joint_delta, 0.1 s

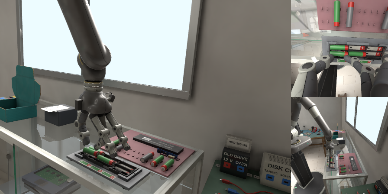R joints -25 26 -1 127 -7 31 74, 441 172 62, 0 0 -100, 52 -85 0, 29, tips 0 -29 175, 30 124 158, 0 24 177, -30 123 158. Torso joints 898. Base. Camera 315 -473 352, 43 88 -19, 90 -42 8

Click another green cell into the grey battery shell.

R500500500500500500500497t500500501i500501499m500502501r500501499 B500500500
